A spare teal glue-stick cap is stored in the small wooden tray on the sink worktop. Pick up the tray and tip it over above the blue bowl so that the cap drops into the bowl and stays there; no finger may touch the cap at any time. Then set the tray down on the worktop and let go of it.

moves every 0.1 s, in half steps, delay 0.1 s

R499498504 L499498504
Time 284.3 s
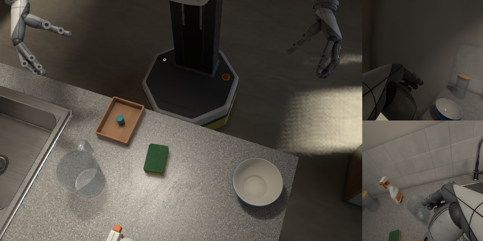C563 R408679390571565472446524419104t509490633i525612635m507613635r489613631e348696481 L577701394444564447449524583104t509510633i525388635m506387635r489387631e636724499

L490510500500502498500t501496501i500504501m500504500r500504500
L477530495501506496500t501493501i500507501m500507500r500507500
L459550489499512494500t501491500i500509500m500510500r500510500
L442568485500516492500t502490500i500510500m500510500r500510500
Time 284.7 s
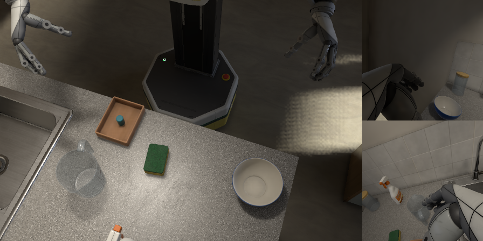C563 R408679390571565472446524419104t509490633i525612635m507613635r489613631e348696480 L574706393444565449452524584094t510504634i525394636m506393635r489393631e636724498

L430574484500518492500t502491500i500510500m500511500r500510500
L421572486502520492500t502490500i500510500m500511500r500510500
L416566491500520490500t502490500i500510500m500511500r500511500
L411560494500520490500t502490500i500510500m500510500r500511500
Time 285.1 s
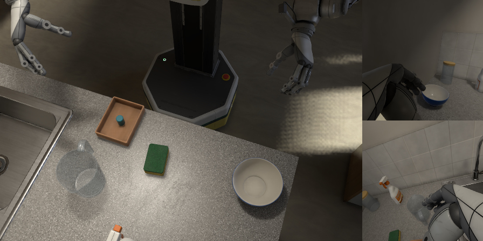C563 R408679390571565472446524419104t509490633i525612635m507613635r489613631e348696480 L559721389441569457465526590068t512491634i525407636m506407635r489406631e636726493

L404554497500520492500t502490500i500510500m500510500r500511500
L402548498500522492500t502490500i500510500m500510500r500510500
L399540502498520491500t502491500i500510500m500511500r500510500
L396534505498520491500t501491500m500510500r500510500
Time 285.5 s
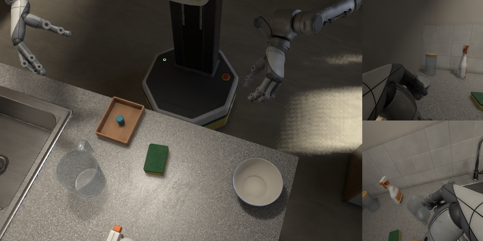C563 R408679390571565472446524419104t509490633i525612635m507613635r489613631e348696481 L539733388440573466481528594042t514479634i525420636m506421635r489420631e635724480

L394528507498520491500t501492500i500507499m500505500r500505500
L393522510498520491500t500497500m500503500r500504500
L393516512497520493500t500497500i500503500
L390514514497518493500t500493498i500504499m500503499r500501500
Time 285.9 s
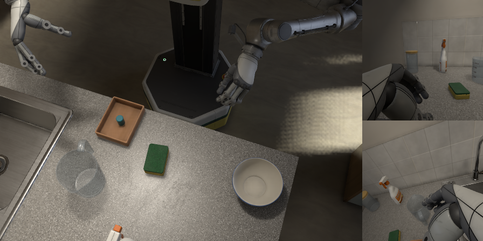C563 R408679390571565472446524419104t509490633i525612635m507613635r489613631e348696481 L517739390441576473496531595026t515471634i525429635m506428635r489428631e629723459

L390510516497518493500t500499500i500501500m500501500
L387506517495520493500t500497500i500502500m500501500e408566399
L389504520495520495500t500491498i499505499m500503499
L391502520497518495500t500501500i500499500m500499500
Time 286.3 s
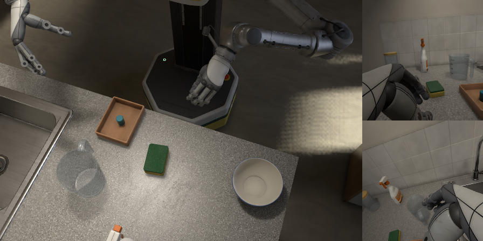C563 R408679390571565472446524419104t509490633i525612635m507613635r489613631e348696481 L494742393441578479510533594020t516467634i525431635m506430635r489429631e613733438

L392500523497518495500
L392500523495518495500
L392504523495518495500
L394508525495520495500e394530451
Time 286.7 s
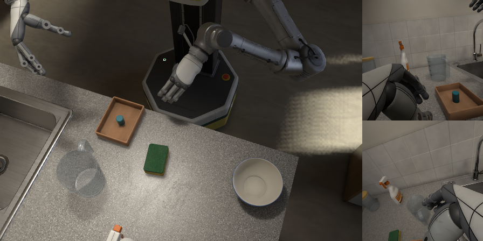C563 R408679390571565472446524419104t509490633i525612635m507613635r489613631e348696481 L472743397442580484523535591023t515468634i525430635m506429635r489429631e591742421

L409512522495518497500
L430514517497514497500
L461510510496510499500
L486504507
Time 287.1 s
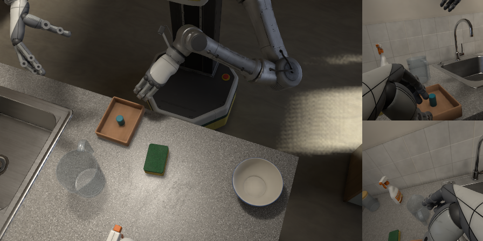C563 R407679390571565472446524419104t509490633i525612635m507613635r489613631e348696481 L454746401443581488535536586023t515469634i525430635m506429635r489429631e573747413

hold
hold
hold
L502498500
hold
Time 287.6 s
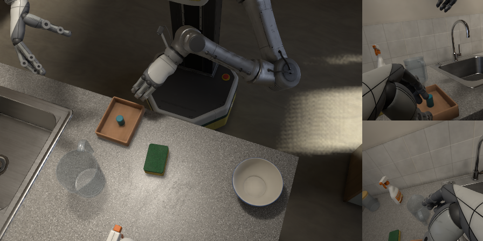C563 R408679390571565472446524419104t509490633i525612635m507613635r489613631e348696481 L453746402443581488536537586023t515469634i525430635m506429635r489429631e571748413

L504496501
R502498502
hold
hold
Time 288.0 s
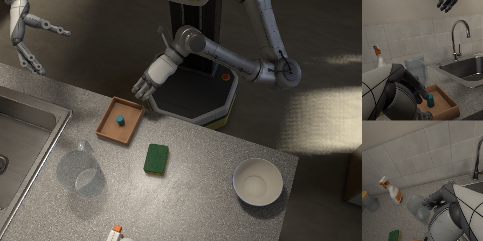C563 R408679390571565472446524419104t509490633i525612635m507613635r489613631e348696481 L453746401443581488535537586023t515469634i525430635m506429635r489429631e572748413

L487514493
L475532482
L464548479502498500500
L461554483
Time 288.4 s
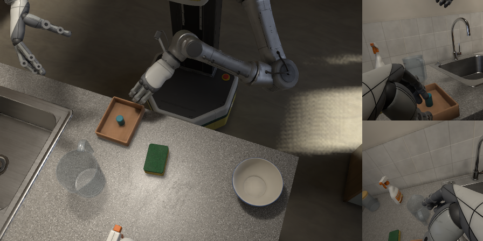C563 R407679390571565472446524419104t509490633i525612635m507613635r489613631e348696481 L450751399443581489535537586023t515469634i525430635m506429635r489429631e570749414

L465552492
L473544500e478532515
L481532504e482528514
L486522507
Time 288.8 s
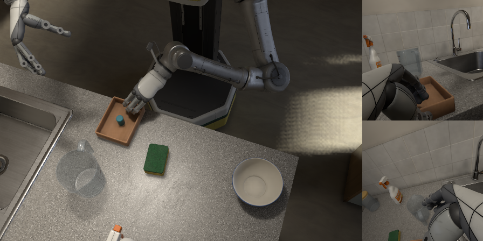C563 R407679390571565472446524419104t509490633i525612635m507613635r489613631e348696481 L443761397443581489535536586023t515469634i525430635m506429635r489429631e565756416

L495510505
hold
hold
Lm500501500r500502500
Lt500497500i500504500m500505500r500505500
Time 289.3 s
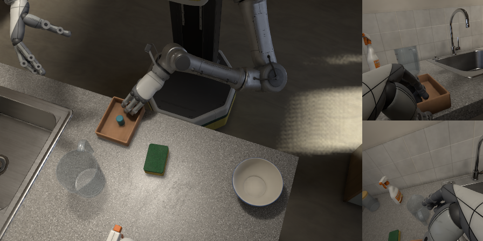C563 R407679390571565472446524419104t509490633i525612635m507613635r489613631e348696481 L441763398443581489535537586023t515469634i525430635m506429635r489429631e563759418

Lr500505500
Li500504500m500505500r500505500
Lt500497500i500504500m500505500r500505500
Li500504500m500505500r500505500
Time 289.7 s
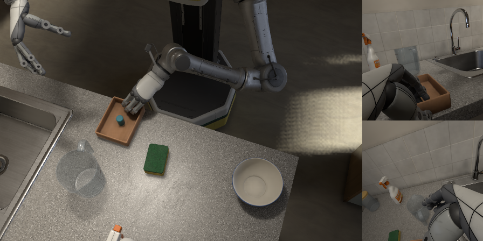C563 R407679390571565472446524419104t509490633i525612635m507613635r489613631e348696481 L442763398443581489535537586015t516466634i525434635m506435635r489435631e563759418

Lt500497500i500504500m500505500r500505500
Lt500497500i500504500m500505500r500505500
Lt500497500i500504500m500505500r500505500
Lt500502500i500504500m500505500r500505500
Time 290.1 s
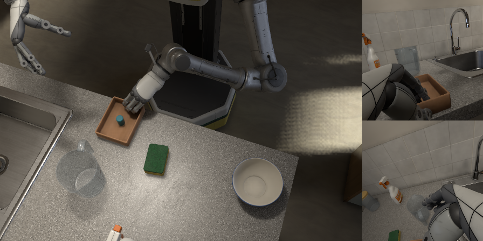C563 R407679390571565472446524419104t509490633i525612635m507613635r489613631e348696481 L442763398443581489535537586007t516463634i525439635m506442635r489441632e563758418

Li500505500
Lt501492498i499503499m500502499r500505499
Lt503474491i497512494m500506496r500505499
Lt505460481i496520489m499510494
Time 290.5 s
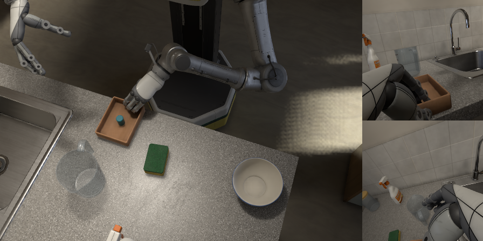C563 R407679390571565472446524419104t509490633i525612635m507613635r489613631e348696481 L442763398443581488535537586002t516463634i525443635m506446635r489443633e563758417

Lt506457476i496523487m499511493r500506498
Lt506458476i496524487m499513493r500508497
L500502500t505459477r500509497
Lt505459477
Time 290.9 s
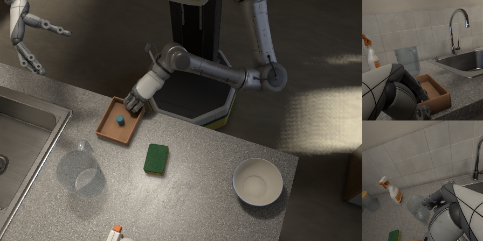C563 R407679390571565472446524419104t509490633i525612635m507613635r489613631e348696481 L442763398443581488535537586000t517460633i524443635m507446635r489442633e563758417

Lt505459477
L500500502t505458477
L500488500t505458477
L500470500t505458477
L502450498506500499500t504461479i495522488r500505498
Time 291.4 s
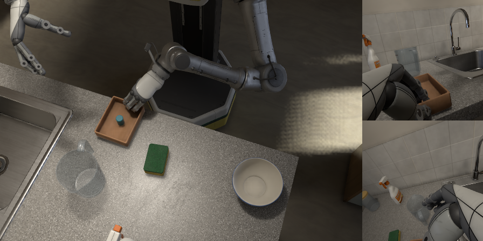C563 R407679390571565472446524419104t509490633i525612635m507613635r489613631e348696481 L442762397443581488535537586000t517459633i525443635m507446635r489446632e563758417

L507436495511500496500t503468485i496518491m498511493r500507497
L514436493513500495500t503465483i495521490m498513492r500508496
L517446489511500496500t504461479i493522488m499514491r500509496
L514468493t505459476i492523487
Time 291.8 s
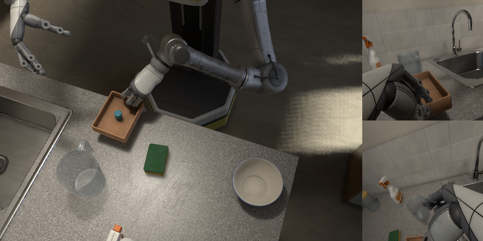C563 R407679390571565472446524419104t509490633i525612635m507613635r489613631e348696481 L443750396445583495535529589000t517459633i527443635m506446635r488448632e561750411

L507486497t504459476i493525486r501506497
Lt504460477r501504498
Lt504460477i495527485
Lt504460478i494526486
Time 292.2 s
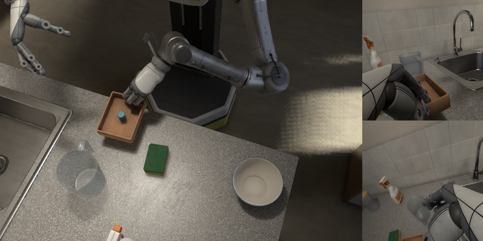C563 R407679390571565472446524419104t509490633i525612635m507613635r489613631e348696481 L444748395445584496536528589000t517458633i525442635m506446635r489449631e562746409

Lt504460478
Lt504460477m499514491
L502500502t504460477
Lt503460477
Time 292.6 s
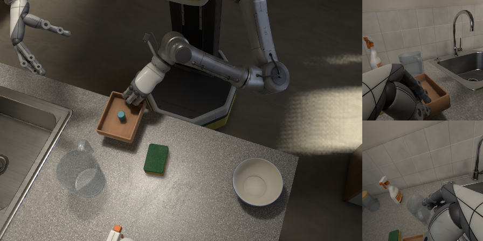C563 R407679390571565472446524419104t509490633i525612635m507613635r489613631e348696481 L444748395445584496536528589000t517459633i525442635m507446635r489449631e562746409

Lt503460478
Lt503460478
Lt503460477
L509488498500496500500t503460477
L522470493500490500500t503460478e503490495
L543456481500484500500t503460478e515482495
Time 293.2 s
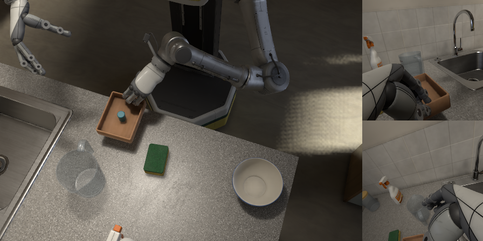C563 R407679390571565472446524419104t509490633i525612635m507613635r489613631e348696481 L445747395446584496535527590000t517459633i525442635m507446635r489449631e562746409

L567450466500478500500t503460478e534472495
L585454458500474500500t503460478e553468502
L593464453500476500500t503460478m498515491e563472510
L596476450500478500500t503460478e572476518
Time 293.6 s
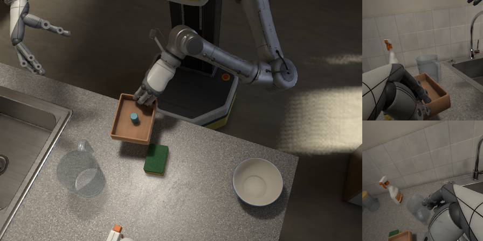C563 R407679390571565472446524419104t509490633i525612635m507613635r489613631e348696481 L457738388447584488522527594000t517459633i525442635m507446635r489449631e568741408

L596484450500478500500t503460478e572482525
L597488450500480500500t503460478
L596492450500480500500t503460478
L597496450500482500500t502460478
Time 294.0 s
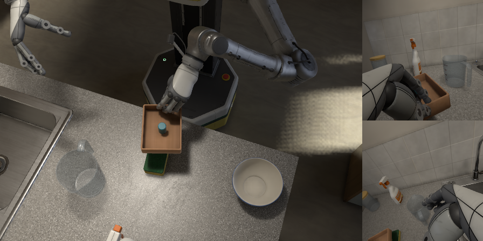C563 R408679390571565472446524419104t509490633i525612635m507613635r489613631e348696481 L477735377449584481507526596000t517459633i525442635m506446635r489449631e584736414

L596496450500482500500t502460478e565484539
L597498450500482498500t502461478e559486540
L596500448500482498500t502461478e556488542
L591500451498482500500t502461478
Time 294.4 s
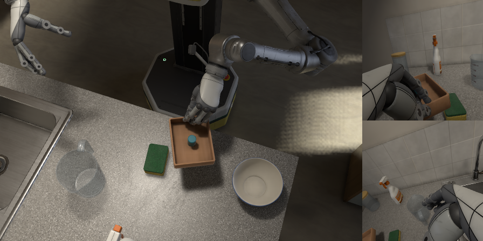C563 R408679390571565472446524419104t509490633i525612635m507613635r489613631e348696481 L497734366452584475495526597000t517459633i525442635m506446635r489449631e599732422

L581502459498484500500t502461478
L567502468498486500500t502461478
L551500475500490500500t502461478
L531498482500494500500t502461478
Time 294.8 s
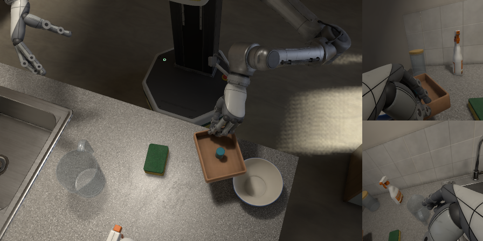C563 R408679390571565472446524419104t509490633i525612635m507613635r489613631e348696481 L514735357455584470484526595000t517459633i525442635m506446635r489449631e609728430

L513498495t502461478
L502496500498498498500t501461478
Lt501461478
Lt501461478
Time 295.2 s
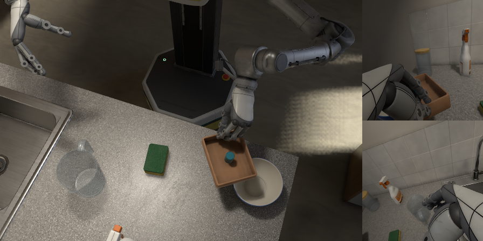C563 R408679390571565472446524419104t509490633i525612635m507613635r489613631e348696481 L519735354456584469481525595000t517459633i525442635m506446635r489449631e611727432

L499498504t501461478r500504498
Lt501461478
Lt501461478m499515490
L497496503t501461478
L497496505t501461478
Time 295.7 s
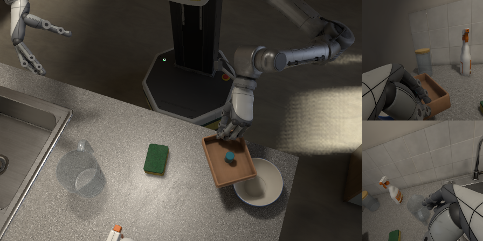C563 R408679390571565472446524419104t509490633i525612635m507613635r489613631e348696481 L518735354456584469481526595000t517459633i525442635m507446635r488448632e611727431

Lt501461478m498515491
Lt501461478
Lt500461478r501504498
L500496502500500502500t500461478i494526485m499515490
L498490500499496512500t500461478
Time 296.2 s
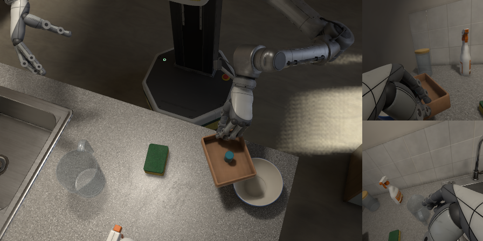C563 R408679390571565472446524419104t509490633i525612635m507613635r489613631e348696481 L518735354456584469481526595000t517459633i525442635m506446635r488448631e610727431

L497482497501492525500t500461478
L497472493500486537500t500461478e488542506
L498470491498484545500t500461478
L500470492499484549500t500461478
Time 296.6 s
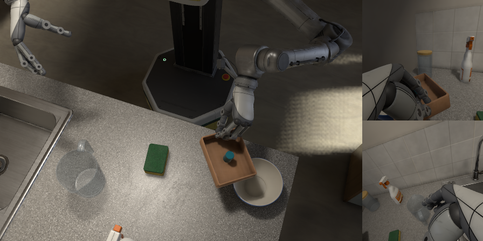C563 R408679390571565472446524419104t509490633i525612635m507613635r489613631e348696481 L517732353445577466472521594000t517459633i525442635m506446634r489449631e610731432

L502470492499484549500t500461478
L506472491499482549500t500461478
L510474492497482549500t499461478e474566517
L516476491499484549500t499461478e471566518
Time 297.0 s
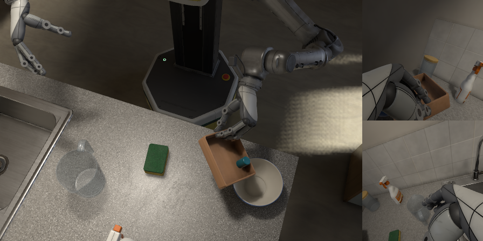C563 R408679390571565472446524419104t509490633i525612635m507613635r489613631e348696481 L517725350427554459456508589000t517459633i525442635m506446634r489449631e607742436

L518478492501486549500t499461478e469562518
L523480491503486548500t499461478e469558520
L527482492505488550500t499461478e467556519
L533486491507490551500t499461478r500503499e469552520
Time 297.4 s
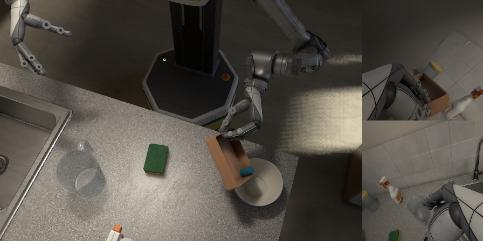C563 R408679390571565472446524419104t509490633i525612635m507613635r489613631e348696481 L521720348417527451447489584000t517459633i525442635m505446634r489449631e602755440

L537488490509492551500t499461478e469548520
L541490491509492549500t499461478
L543492491509494549500t499461478
L545496490509496549500t499461478
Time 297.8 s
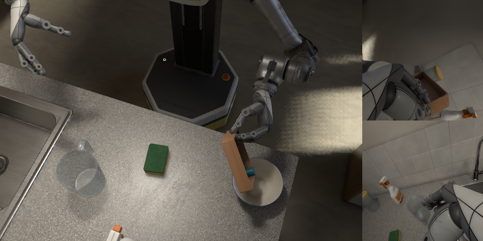C563 R408679390571565472446524419104t509490633i525612635m507613635r489613631e348696481 L528716345416500446450465579000t517459633i525442635m505446634r489449632e597765445

L550498489511496550500t498460478i495526486
L552500489511496552500t498460478
L552500489513498552500t498460478e467532511
L552502489513498550500t498460478r500502499e466528507
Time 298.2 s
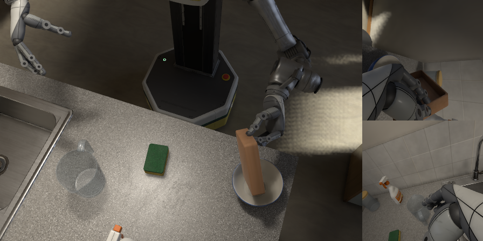C563 R408679390571565472446524419104t509490633i525612635m507613635r489613631e348696481 L539715342422474443465442574000t517459633i524442635m505446634r489449631e592772449

L552504487513500550500t498460478e469524503
L553508485514500548500t498460478e470522504
L553514485514500548500t498460478
L550518487514502548500t498460478
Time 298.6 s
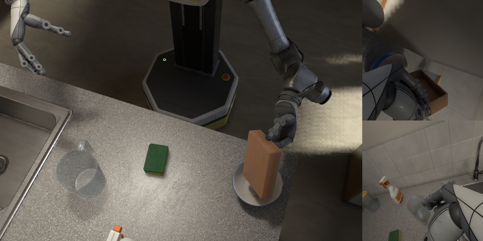C563 R408679390571565472446524419104t509490633i525612635m507613635r489613631e348696481 L551716339435455439489427567000t517459633i524442635m505446634r489449631e586777451

L546520486516502549500t497460478
L540520487513502542500t497460478
L529516490509502533500t497460478m500514492
L515508495506502518500t497460478
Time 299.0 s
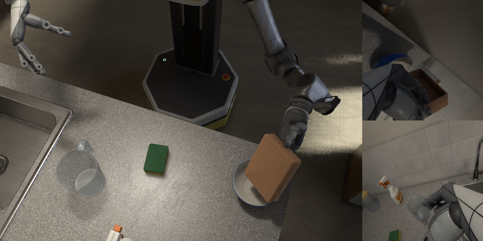C563 R408679390571565472446524419104t509490633i525612635m507613635r489613631e348696481 L561720335451442434516420558000t517459633i524443635m505446634r489449631e581780452

L504500501503500507500t497460478
Lt497460477m500515491
Lt497460477
Lt497460477m500514491
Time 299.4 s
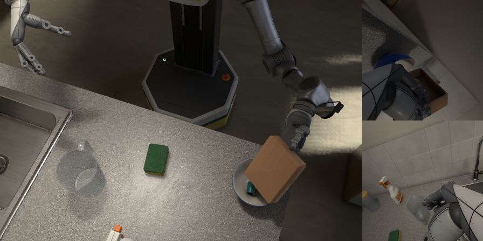C563 R408679390571565472446524419104t509490633i525612635m507613635r489613631e348696481 L564721334456440433523420556000t517459633i524443635m505446634r489449631e580781452

Lt496460477
L500498502t496460477
Lt496460477
Lt496460477
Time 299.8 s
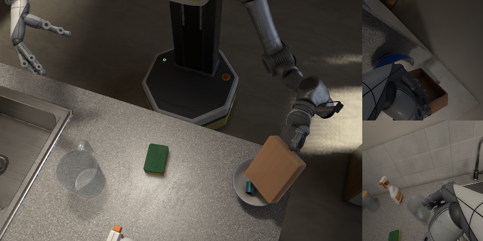C563 R408679390571565472446524419104t509490633i525612635m507613635r489613631e348696481 L564721334456440433523420556000t517459633i524443635m505446634r489449631e580781452

Lt496460477
Lt496460478m500514492
Lt496460478
Lt496460477i495525486
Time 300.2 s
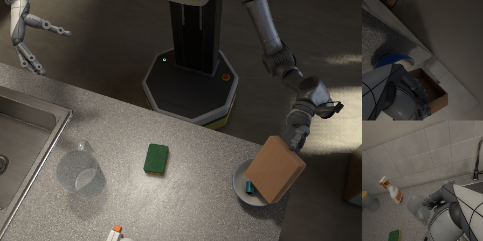C563 R408679390571565472446524419104t509490633i525612635m507613635r489613631e348696481 L564721334456440433523420556000t517459633i524443635m505447634r489449631e580781452

Lt495460477
L499480504496502491500t495460477
L497460503492504480500t495460477i495524487e521478480
L492442506487506466500t495459477i494523487e533466473
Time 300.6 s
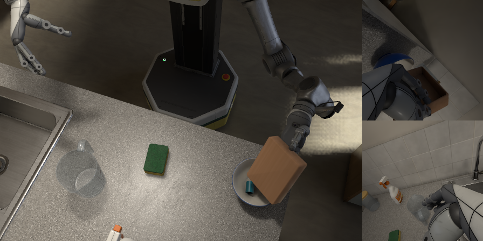C563 R408679390571565472446524419104t509490633i525612635m507613635r489613631e348696481 L563720334454441434521420557000t517460633i525444635m505446634r489448632e581780451

L485434511483506457500t495459477e541456472
L474436517482508453500t495460477i495524487e543454475
L464444523482508453500t495459477
L453456526480510452500t495459477
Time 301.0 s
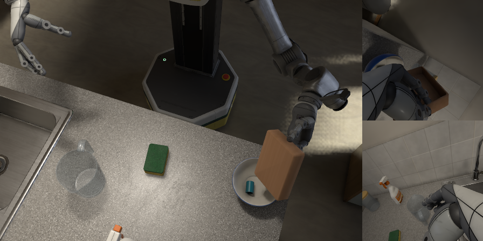C563 R408679390571565472446524419104t509490633i525612635m507613635r489613631e348696481 L560709336436450442502424565000t517460633i525444635m505446634r489448632e589772446

L444466530480512454500t495459477
L437478535480512454500t495459477
L432484538480512454500t495459477e516478491
L425492540480514454500t495459477e513480489
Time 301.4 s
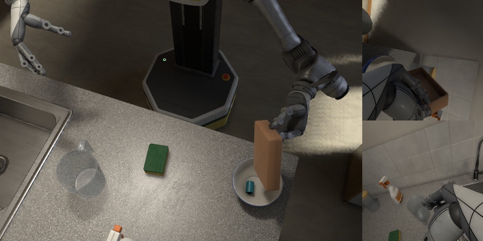C563 R408679390571565472446524419104t509490633i525612635m507613635r489613631e348696481 L548703342418467453483436575000t517460633i525443635m505446634r489449632e596765444

L418496543479516456500t495459477e511480488
L414502546477516456500t495459477e511478486
L409502549477516456500t495459477e508476483
L406506550477516456500t495459477e505472477
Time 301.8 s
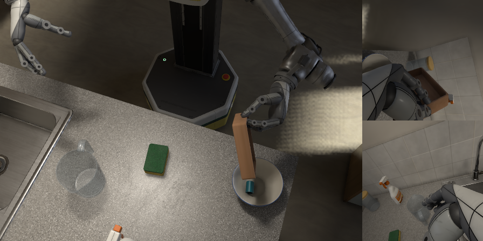C563 R408679390571565472446524419104t509490633i525612635m507613635r489613631e348696481 L531703351407490466473456586000t517460633i525443635m505447634r489449632e599760443

L402508552477518456500t495459477e500470471
L400512551479520458500t495459477e496468464
L398514553479520458500t495459477e491466459
L400516553479522458500t495459477e484464453
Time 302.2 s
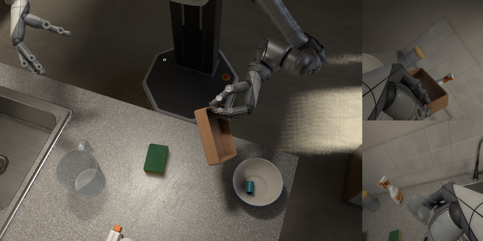C563 R408679390571565472446524419104t509490633i525612635m507613635r489613631e348696481 L510707361404515477474479594000t517460633i525443635m505447634r489449632e600755437

L400518553479524458500t495459477e475462447
L400520551479524458500t495459477e466460441
L400520551481524459500t495459477e455460436
L400522551481526459500t495459477
